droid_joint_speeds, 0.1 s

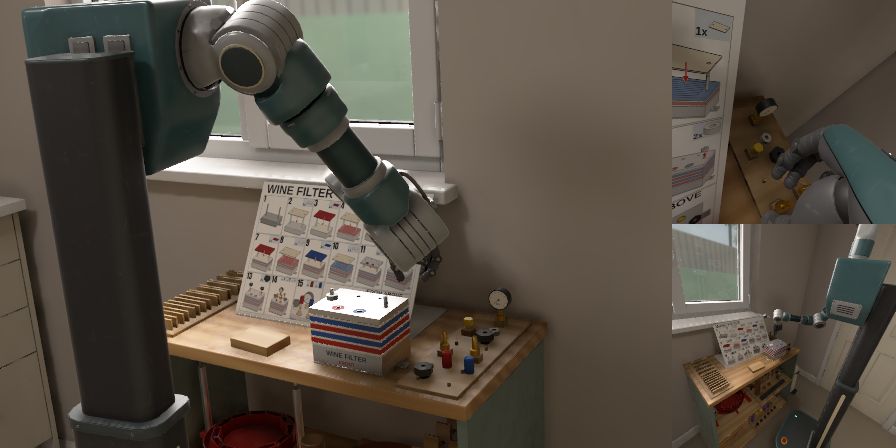R joints 22 28 -40 95 -2 -100 98, 514 -217 150, 2 0 -100, 42 -91 1, 29, tips 15 25 125, 24 69 126, 6 68 126, -10 39 64, -21 39 59. Torso joints 877. Base. Camera -971 -699 701, 89 38 -27, 37 -93 -7

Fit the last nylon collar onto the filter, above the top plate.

[0.20, 0.11, 0.17, -0.77, 0.15, 0.58, -0.18, 0.70, 0.000, 0.000, 0.000, 0.000, 0.000, 0.000, 0.000, 0.000, 0.000, 0.000, 0.000, 0.000, 0.000, 0.000, 0.000, 0.003, 0.000, 0.000, 0.00]
